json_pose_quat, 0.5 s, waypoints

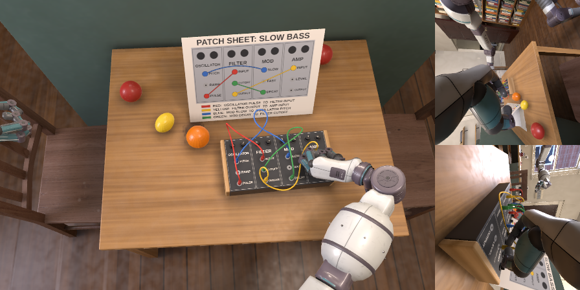R 761 -651 87, 74 27 -62, -27 96 9, 0, tips 24 44 133, 27 68 136, 9 56 78. L 647 153 250, 58 -50 -64, 65 76 0, 12, tips 24 -35 133, 26 -81 135, 9 -55 93. Base. Camera 332 -433 1154, 34 7 -94, 19 -98 0
{"right": {"position": [0.761, -0.651, 0.087], "rotation": [0.424, -0.105, 0.894, 0.102], "gripper": 0.000, "thumb": [0.024, 0.044, 0.133], "index": [0.027, 0.068, 0.136], "middle": [0.009, 0.056, 0.078]}, "left": {"position": [0.647, 0.153, 0.250], "rotation": [0.397, 0.313, 0.851, -0.146], "gripper": 0.012, "thumb": [0.024, -0.035, 0.133], "index": [0.026, -0.081, 0.135], "middle": [0.009, -0.055, 0.093]}, "base": [0.000, 0.000, 0.000]}

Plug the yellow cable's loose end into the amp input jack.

{"right": {"position": [0.761, -0.654, 0.069], "rotation": [0.423, -0.105, 0.894, 0.102], "thumb": [0.027, 0.067, 0.121], "index": [0.032, 0.046, 0.121]}, "left": {"position": [0.647, 0.152, 0.250]}}
